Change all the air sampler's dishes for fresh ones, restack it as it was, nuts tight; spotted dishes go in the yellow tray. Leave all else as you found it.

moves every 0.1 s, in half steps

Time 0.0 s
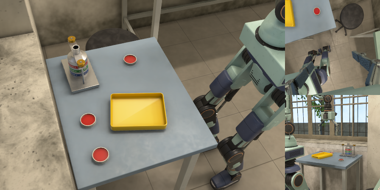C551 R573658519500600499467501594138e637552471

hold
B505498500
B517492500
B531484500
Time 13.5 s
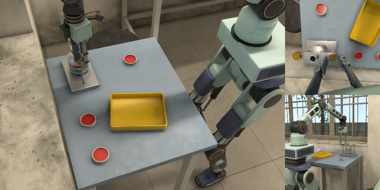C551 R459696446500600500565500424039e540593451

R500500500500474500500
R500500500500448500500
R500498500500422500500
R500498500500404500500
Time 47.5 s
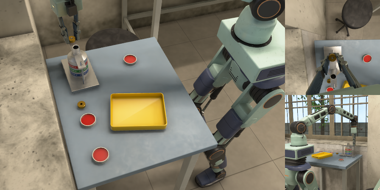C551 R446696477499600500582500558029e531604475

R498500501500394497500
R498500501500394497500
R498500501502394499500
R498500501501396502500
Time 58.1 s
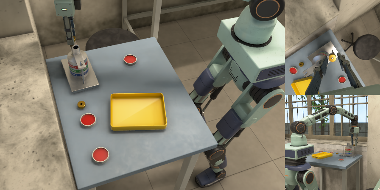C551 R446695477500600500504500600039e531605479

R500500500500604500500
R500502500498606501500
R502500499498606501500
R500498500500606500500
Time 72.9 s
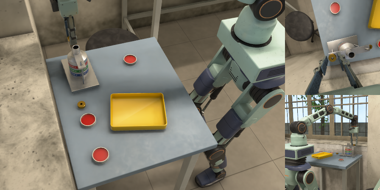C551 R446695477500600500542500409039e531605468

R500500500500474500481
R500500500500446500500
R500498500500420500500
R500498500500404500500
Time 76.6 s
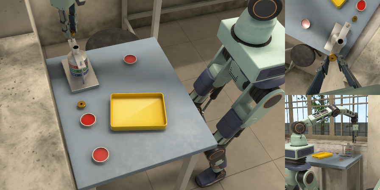C551 R446686477500600500456500410028e532607490

R506416489500542500500
R516416470500562500500
R529452440500572500500
R541498416499576498500e521456479
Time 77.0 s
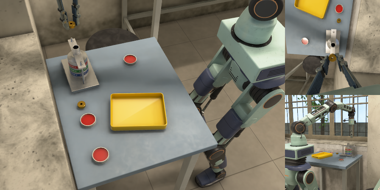C551 R450673467499600500420500440028e536598486

R544530408499580498500
R544540411500580500500
R544544411500580500500
R543544409497580500500
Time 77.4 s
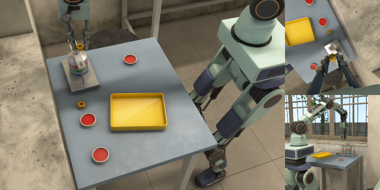C551 R460682448500600501400500496028e540590478

R543544412497580500500
R544546414498580501500
R541554416500580500500
R536566426499580498500
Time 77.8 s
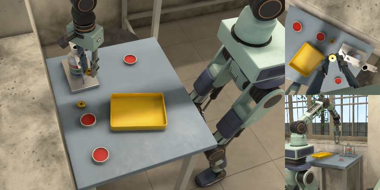C551 R469694429500600501416500554028e541588466

R525584446497580500500
R516596467498578501500
R507600486498568501500
R500598497498556501500
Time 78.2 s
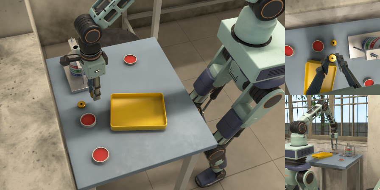C551 R472715423500600500457500590028e538594456

R500582500500536500500
R500556500500514500500
R500530500498504501500
R498516501
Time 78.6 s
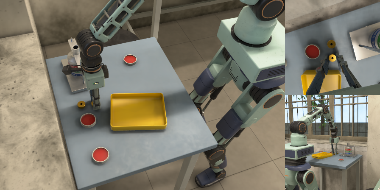C551 R472726423500600500467500595028e535602453

hold
hold
hold
R500500500
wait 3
R500500500500500500517
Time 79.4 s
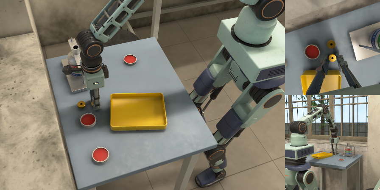C551 R472726423500600500467500595028e534602454

hold
hold
hold
R500496500
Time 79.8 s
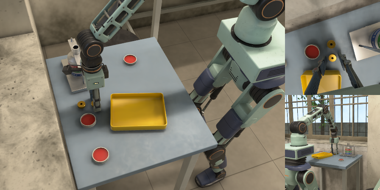C551 R472726423500600500467500595045e534602454

R500482500
R500462500500502500500
R500436500500510500500
R500416503500522500500
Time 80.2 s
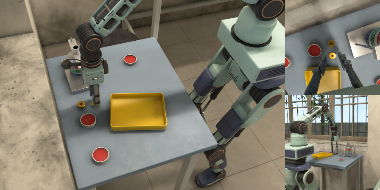C551 R472718423499600500471500596045e537597454

R498402510502538499500
R490400522502548499503
R479408540499550498500
R469416556499550498500
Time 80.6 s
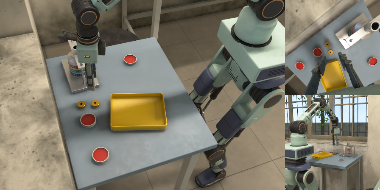C551 R470697428499600500503500600048e543587456

R466426570500550500500
R463432573500550500500
R459434578500550500500
R458440579500550500500
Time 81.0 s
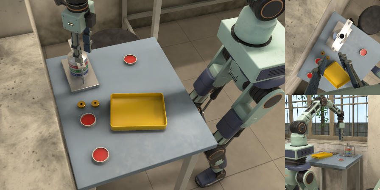C551 R462681443499600500540501592048e544585461

R458446582502550499500
R460472575500548500500
R469526559500546500500
R480566538500540500500
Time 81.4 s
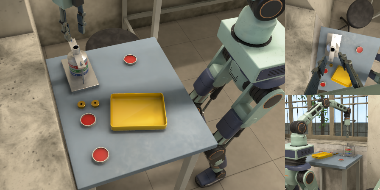C551 R454676460500600500571500570048e540590465

R489570515501526502500
R497552503501512502500
R502530499
R502514499
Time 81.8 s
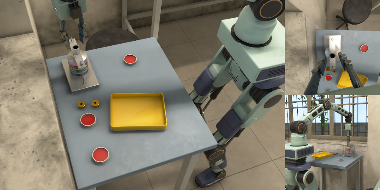C551 R452688461500600500579500561048e537594465

R500504500500500500500
hold
hold
hold
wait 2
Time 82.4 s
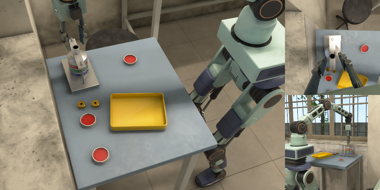C551 R452688461500600500579500561048e537594465

R500504500
R500506500
R502508499
R502510499
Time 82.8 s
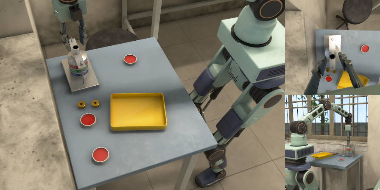C551 R452690461500600500579500561048e537595465

R500510500
R500510500
R500510500
R500510500
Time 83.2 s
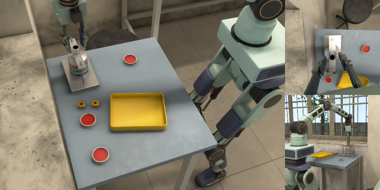C551 R452692461500600500579500561048e536595465

R500512500
R500510500
R500510500
R500508500
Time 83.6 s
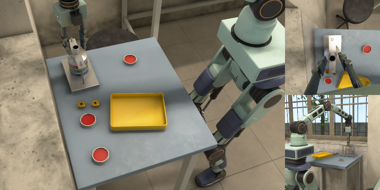C551 R452694461500600500579500561048e536596465

hold
hold
R500500500500500500469
hold
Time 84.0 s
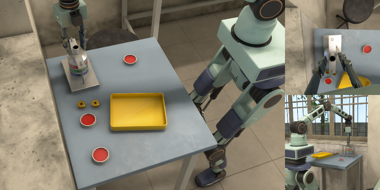C551 R452694461500600500579500561042e536596465

hold
hold
hold
hold
